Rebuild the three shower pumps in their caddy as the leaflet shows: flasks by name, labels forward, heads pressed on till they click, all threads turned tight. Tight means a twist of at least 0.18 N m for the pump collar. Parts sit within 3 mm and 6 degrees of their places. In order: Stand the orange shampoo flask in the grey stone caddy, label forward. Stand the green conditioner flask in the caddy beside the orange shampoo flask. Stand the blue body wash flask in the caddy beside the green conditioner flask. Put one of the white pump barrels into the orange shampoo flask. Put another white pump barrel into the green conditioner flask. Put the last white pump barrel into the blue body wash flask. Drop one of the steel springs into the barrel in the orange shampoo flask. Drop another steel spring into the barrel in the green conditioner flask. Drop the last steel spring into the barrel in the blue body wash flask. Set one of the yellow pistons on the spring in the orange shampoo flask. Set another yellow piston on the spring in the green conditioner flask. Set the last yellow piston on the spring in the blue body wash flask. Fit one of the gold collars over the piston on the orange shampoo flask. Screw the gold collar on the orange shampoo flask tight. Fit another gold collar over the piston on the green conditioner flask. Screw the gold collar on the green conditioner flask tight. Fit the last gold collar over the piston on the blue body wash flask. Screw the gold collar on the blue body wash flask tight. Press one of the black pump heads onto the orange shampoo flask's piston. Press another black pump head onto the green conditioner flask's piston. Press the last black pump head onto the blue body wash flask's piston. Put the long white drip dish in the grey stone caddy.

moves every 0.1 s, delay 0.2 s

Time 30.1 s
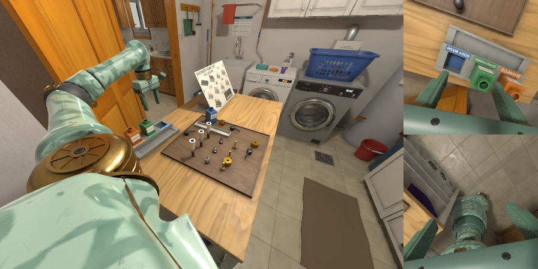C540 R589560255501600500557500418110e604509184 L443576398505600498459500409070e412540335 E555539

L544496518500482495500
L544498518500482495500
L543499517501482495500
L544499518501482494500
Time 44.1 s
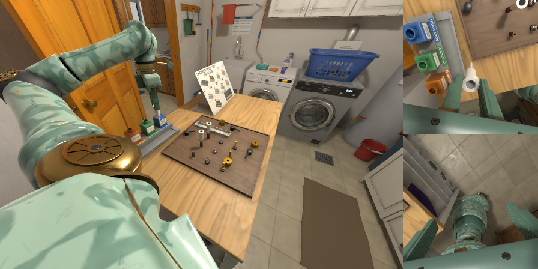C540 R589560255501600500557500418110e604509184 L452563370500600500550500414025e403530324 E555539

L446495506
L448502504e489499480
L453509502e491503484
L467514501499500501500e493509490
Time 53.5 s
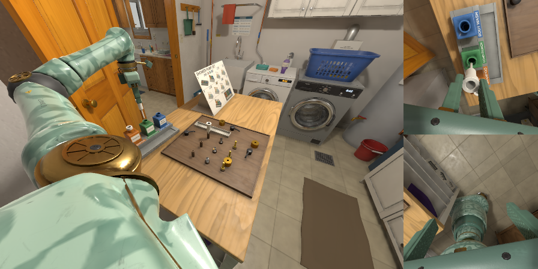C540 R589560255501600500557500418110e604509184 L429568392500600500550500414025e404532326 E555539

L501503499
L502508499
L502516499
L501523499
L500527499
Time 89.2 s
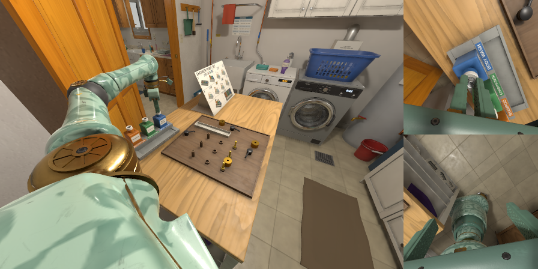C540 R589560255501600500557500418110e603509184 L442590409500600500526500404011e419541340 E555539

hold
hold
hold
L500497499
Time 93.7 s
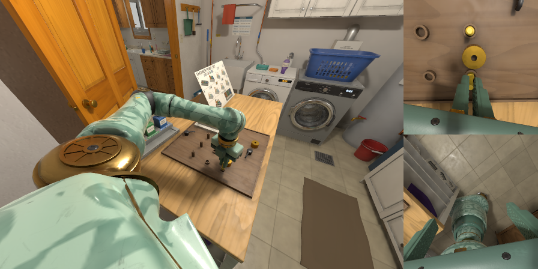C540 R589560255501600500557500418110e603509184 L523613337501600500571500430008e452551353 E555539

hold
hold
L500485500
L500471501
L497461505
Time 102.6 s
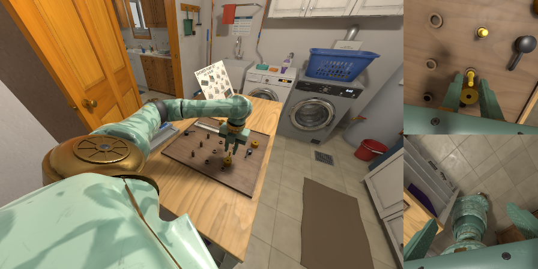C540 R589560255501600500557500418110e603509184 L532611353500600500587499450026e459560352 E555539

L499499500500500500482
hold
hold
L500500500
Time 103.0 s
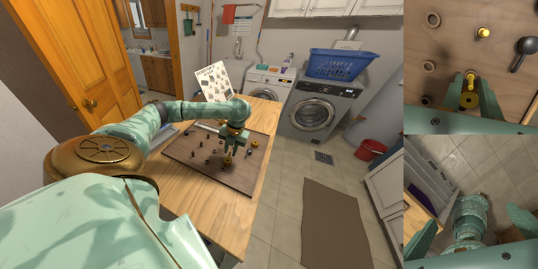C540 R589560255501600500557500418110e603509184 L532613353500600500587499450020e459561352 E555539

hold
hold
L500486500
L499473500
L496462501
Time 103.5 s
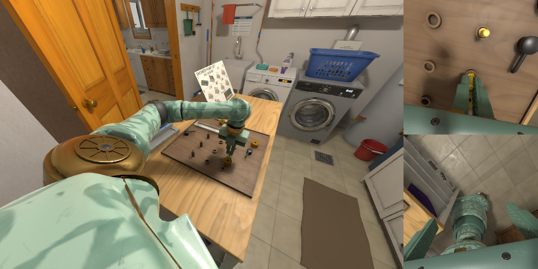C540 R589560255501600500557500418110e603509184 L532613353500600500587499450007e459561352 E555539

L490459502
L479460507
L469465512
L460470515
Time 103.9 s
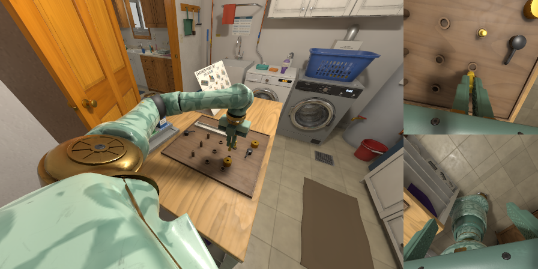C540 R589560255501600500557500418110e603509184 L530599353501600500587499450007e458554353 E555539

L455474516
L452478517
L451481518
L450484519
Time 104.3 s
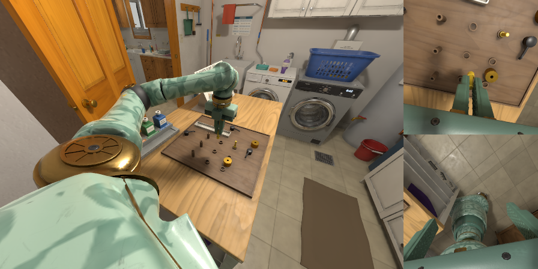C540 R589560255501600500557500418110e603509184 L515586359501600500586499450007e444546352 E555539

L449485519500499501500
L449487519
L449488518
L449488518
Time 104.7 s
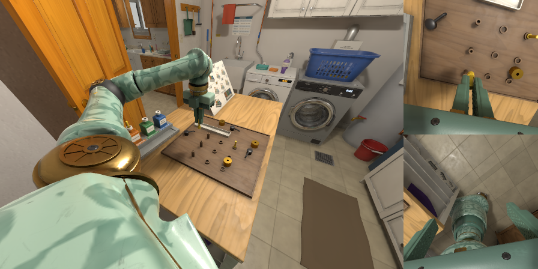C540 R589560255501600500557500418110e603509184 L495579367501600500587499450007e427541346 E555539

L449488519
L449490519
L449491519
L449492518500500501500
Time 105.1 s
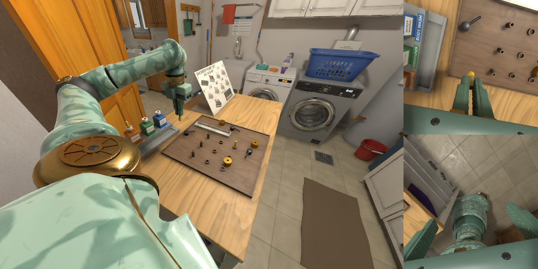C540 R589560255501600500557500418110e603509184 L474574375501600500587499450007e414537337 E555539

L449494518
L449497518e489503489
L450501518
L454507517
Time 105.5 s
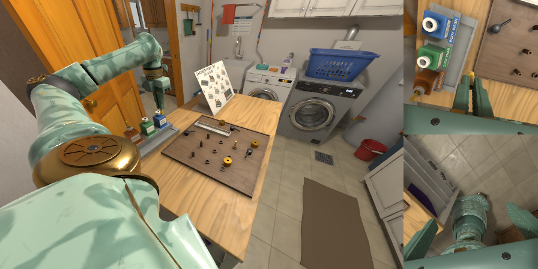C540 R589560255501600500557500418110e603509184 L453571383501600500587500450007e407534330 E555539

L458514515500500501500
L471518511
L483519507
L493515503
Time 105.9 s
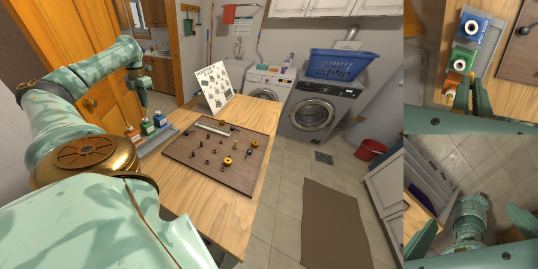C540 R589560255501600500557500418110e603509184 L434574390501600500587499450007e404537327 E555539

L498510501500500500500
hold
L500501500
hold
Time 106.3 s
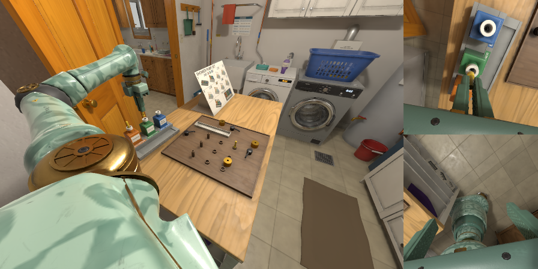C540 R589560255501600500557500418110e603509184 L429580392500600500587500450007e403538326 E555539

hold
L501502498
L502504497e499505499
L501506498
L501508499
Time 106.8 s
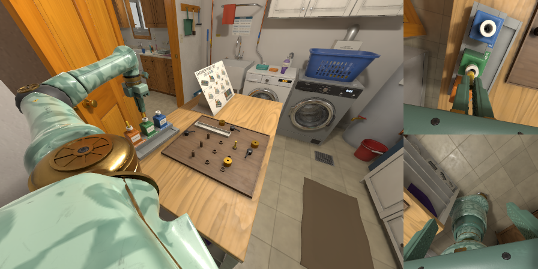C540 R589560255501600500557500418110e603509184 L429581392500600500587500450007e403539326 E555539

L500511499
L500512499
L500508500
hold
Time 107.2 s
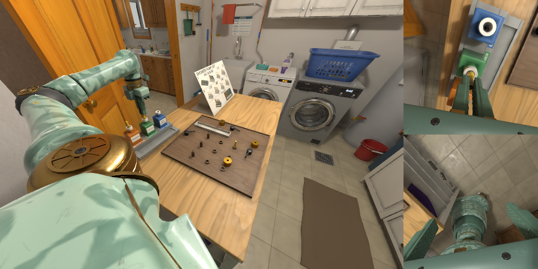C540 R589560255501600500557500418110e603509184 L430584392500600500587500450007e402540325 E555539

hold
hold
hold
L500499499500500500513
hold
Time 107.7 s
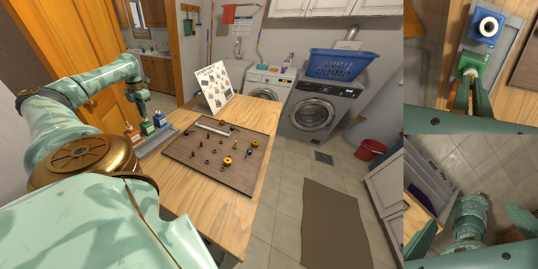C540 R589560255501600500557500418110e603509184 L430586392500600500587500450007e402540325 E555539

hold
L499500500
L499493500
L500479500
L505469499
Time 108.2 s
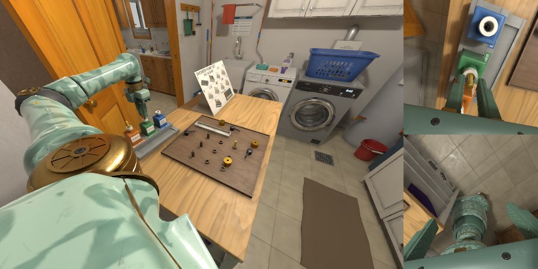C540 R589560255501600500557500418110e603509184 L430586392500600500587500450020e402540325 E555539

L511467497500501500500
L524472495500503500500e507494508
L538479493500505500500e510497511
L549488491500507500506e513498514
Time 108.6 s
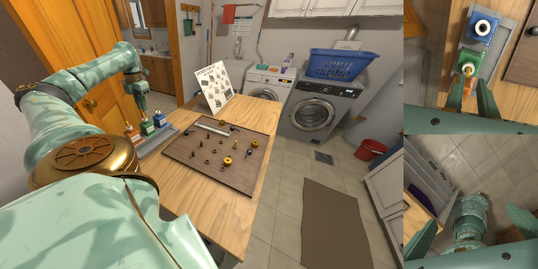C540 R589560255501600500557500418110e603509184 L432576391500600500586499450020e403537326 E555539

L554497489500508501500e515500515
L556502489500508500500e518503518
L556506489500507500500
L556508489500507499500
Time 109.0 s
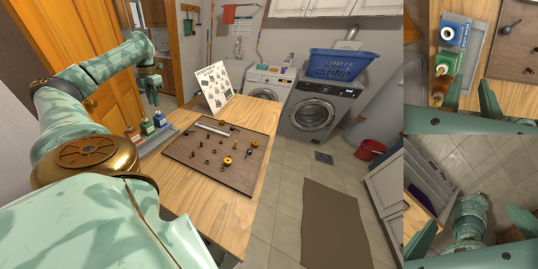C540 R589560255501600500557500418110e603509184 L450570388500600500582500442026e408536332 E555539

L556510489500508499500
L556511489500508499500
L556512489500507500500
L556512488500507500500
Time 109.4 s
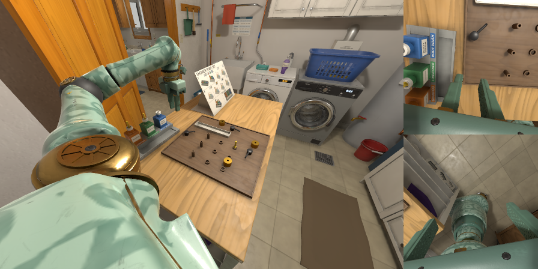C540 R589560255501600500557500418110e603509184 L474574383500600500575500434026e418539340 E555539

L555512489500508499500
L555513489500508499500
L554515489500507499500
L554516489500507500500
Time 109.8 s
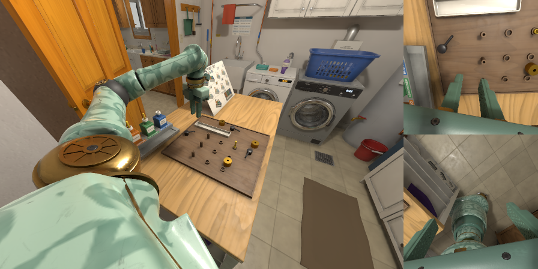C540 R589560255501600500557500418110e603509184 L497579378500600500567500426026e433543348 E555539

L553518489500507500500
L552521489500507499500
L549524490501507499500
L544529491501506499500
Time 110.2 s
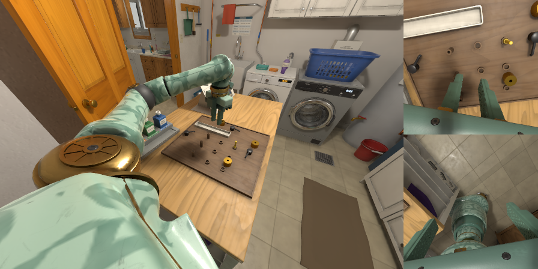C540 R589560255501600500557500418110e603509184 L519586374499600499559500419026e452548353 E555539

L537533493501505500500
L526533495500504500500
L514526497
L504516499
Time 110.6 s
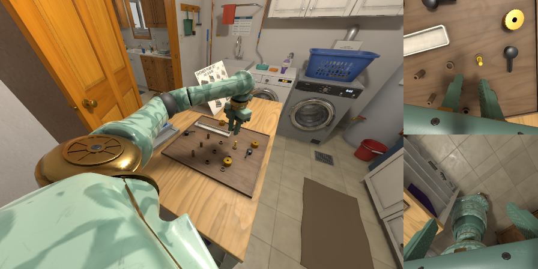C540 R589560255501600500557500418110e603509184 L538598370499600500552500415026e468555353 E555539

L500506500
hold
hold
hold
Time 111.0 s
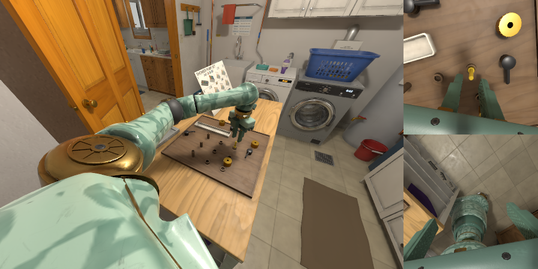C540 R589560255501600500557500418110e603509184 L542606369500600500551500414026e472559352 E555539

L500505499
L500511499
L500517499500501500500
L500519500
L499513499
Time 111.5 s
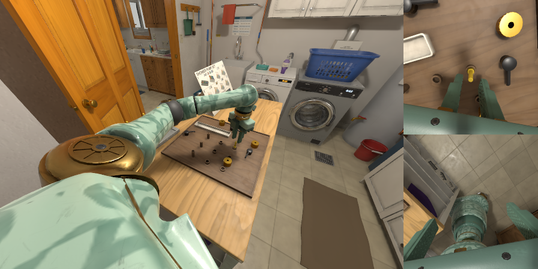C540 R589560255501600500557500418110e603509184 L542608369500600500551500414026e472560352 E555539

hold
L499500500
L500500500501500500482
hold
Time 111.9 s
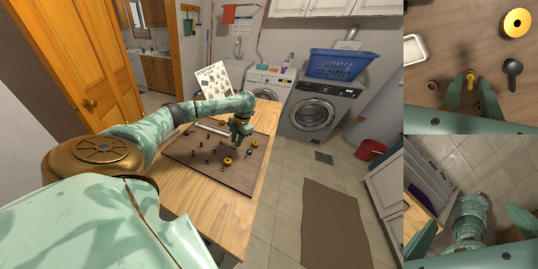C540 R589560255501600500557500418110e603509184 L542613369500600499550500413026e471563351 E555539

hold
L499499500500500500497
hold
hold
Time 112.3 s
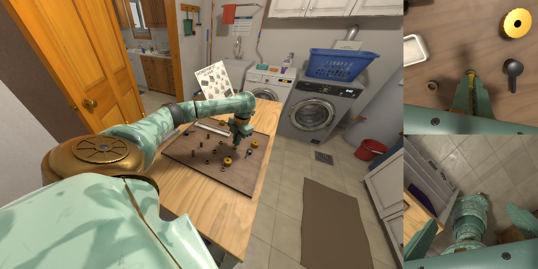C540 R589560255501600500557500418110e603509184 L542613369500600500550500413007e472563351 E555539

hold
hold
L499486499
L497473500
L489462504
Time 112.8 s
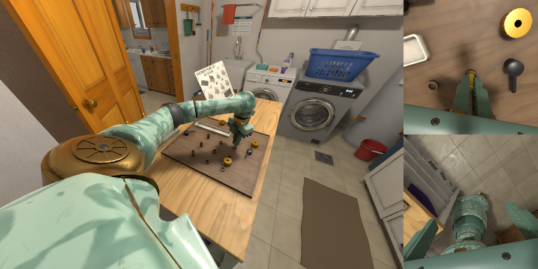C540 R589560255501600500557500418110e603509184 L542613369500600500550500413007e471563351 E555539

L478460509
L467462513
L460468516499499500500
L455473517
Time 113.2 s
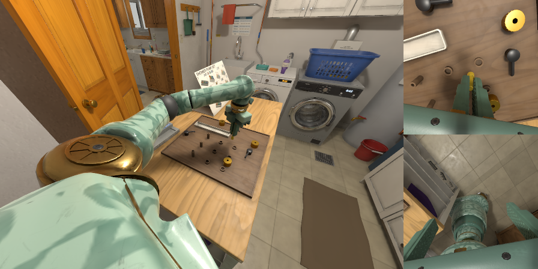C540 R589560255501600500557500418110e603509184 L536598371500600501550501413007e467556353 E555539

L452476518
L450479519
L449480520
L449482520
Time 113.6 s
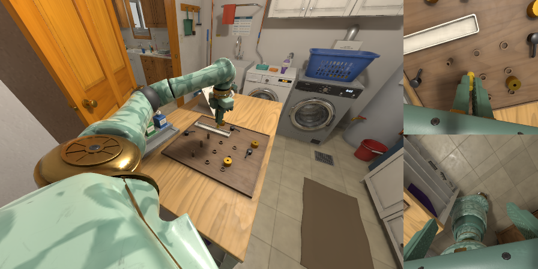C540 R589560255501600500557500418110e603509184 L517587379500600500551500414007e453549354 E555539

L449484520
L449485520
L449485520
L448486520
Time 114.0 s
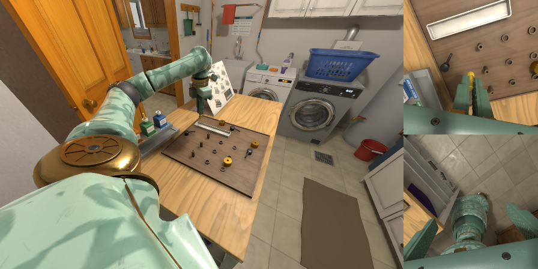C540 R589560255501600500557500418110e603509184 L496580387501600500550500414007e438544350 E555539

L448487519
L448489520
L448490520
L448493520
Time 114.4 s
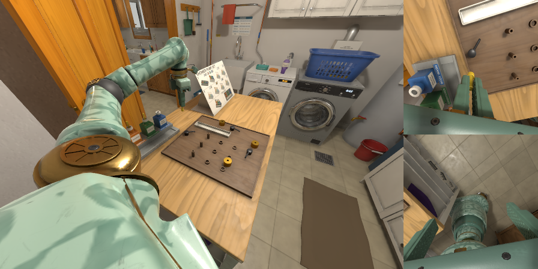C540 R589560255501600500557500418110e603509184 L475574396501600500550500414007e428541346 E555539

L448497520
L451503519500500501500
L456510517
L468516512
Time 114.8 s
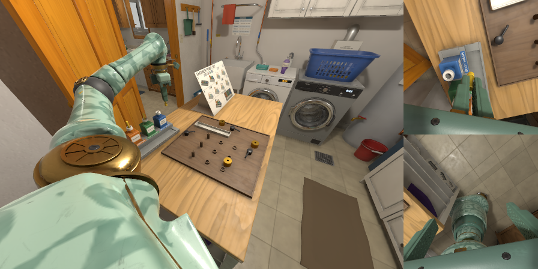C540 R589560255501600500557500418110e603509184 L453572405501600500550500414007e422539343 E555539

L481519507
L492516503
L497510501
L500504500
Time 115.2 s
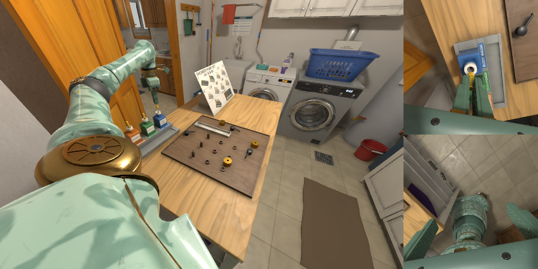C540 R589560255501600500557500418110e604509184 L442579409500600500550500414007e421539342 E555539

hold
hold
hold
L501502499
L501505498
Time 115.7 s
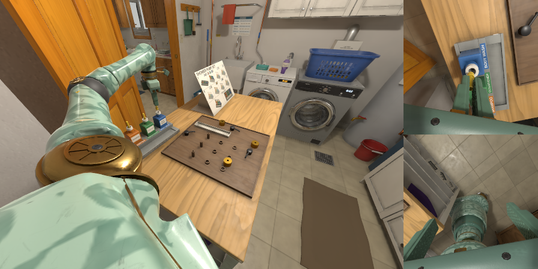C540 R589560255501600500557500418110e603509184 L442581409500600500550500414007e420539341 E555539

L500507498
L500508499
L500510499
L500512499
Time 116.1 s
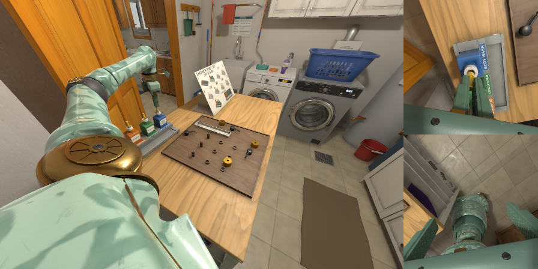C540 R589560255501600500557500418110e603509184 L442583409500600500550500414007e419539341 E555539

hold
L500502500
hold
hold
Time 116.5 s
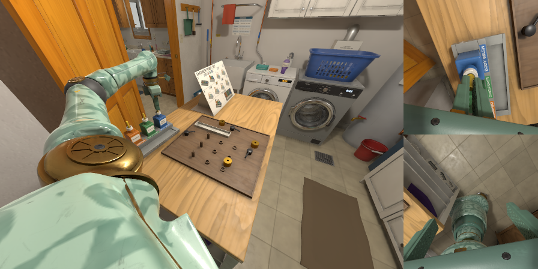C540 R589560255501600500557500418110e603509184 L442587409500600500551500414007e419539340 E555539

hold
L499500499500500500513
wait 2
L500499500
L500497500
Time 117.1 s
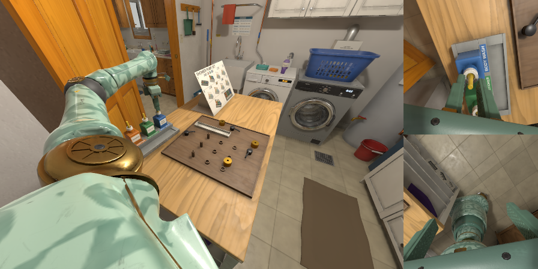C540 R589560255501600500557500418110e603509184 L442587409500600500550500414020e418539340 E555539

L500486500
L501474499
L506468496500499500500
L512470491500498500500
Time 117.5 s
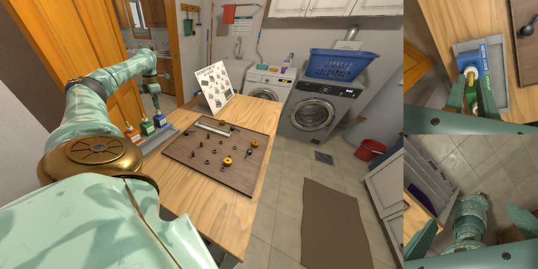C540 R589560255501600500557500418110e603509184 L442583409500600500551500414020e419539340 E555539

L523477483500496500500
L533485475500494500534
L540495470500493500500
L544502467499493499500e497501499
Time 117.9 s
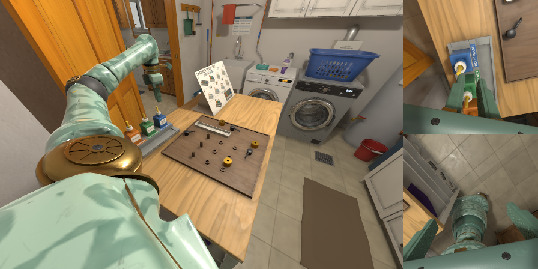C540 R589560255501600500557500418110e603509184 L449573404500600500554500416020e419538341 E555539

L545507466499493499500
L545510466499492499500
L545513466499492500500
L546514466499492499500
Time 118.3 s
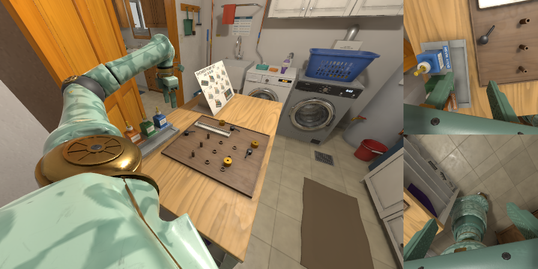C540 R589560255501600500557500418110e603509184 L466573391500600501562501422054e418538340 E555539

L546515466500493499500
L545515467500493499500
L545516467499493499500
L544517467499492499500
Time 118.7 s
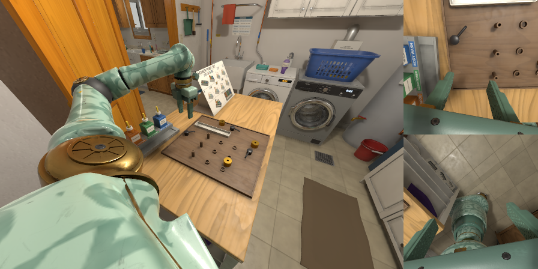C540 R589560255501600500557500418110e603509184 L485579377500600501570501429054e421539342 E555539

L543518467500492500500
L543519467500493500500
L543521468500493499500
L542523469499493499500e533514510
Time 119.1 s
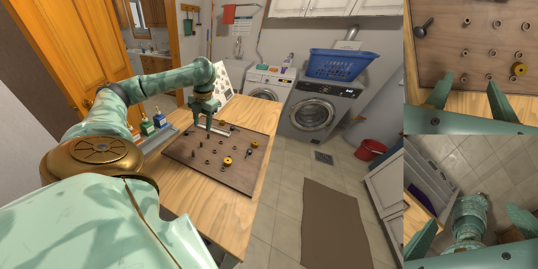C540 R589560255501600500557500418110e603509184 L503586363499600500578501437054e432544348 E555539

L539525470499493499500
L537528472500494499500
L531533476500495499500
L525535481500496499500
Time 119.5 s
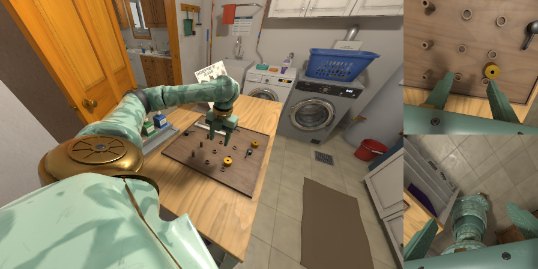C540 R589560255501600500557500418110e603509184 L520596351500600500584500446054e446551352 E555539

L515529488500497500500
L507521495
L501510499
hold
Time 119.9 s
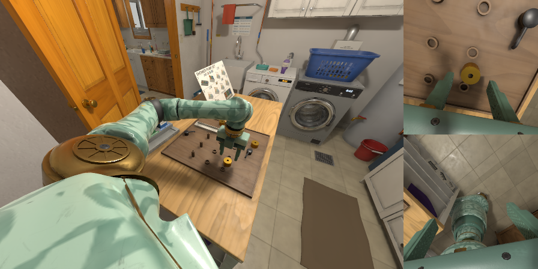C540 R589560255501600500557500418110e603509184 L529609344499600500587500450054e457558353 E555539

hold
hold
L499504501
L498510501
L498517500
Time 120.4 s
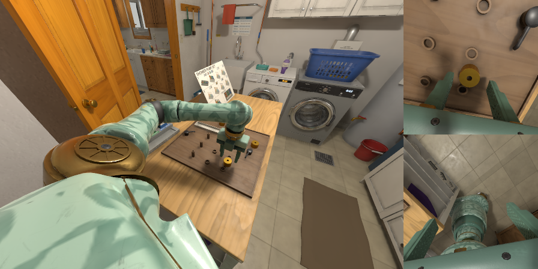C540 R589560255501600500557500418110e603509184 L529611344500600500587500450054e457560352 E555539

L499520500
L499513500
L499505499
L500500499
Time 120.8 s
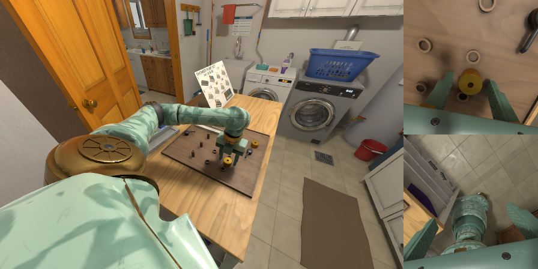C540 R589560255501600500557500418110e603509184 L529617344500600500587500450054e456562352 E555539

L500499499500500499480
L500499500
hold
L499500500500500500497
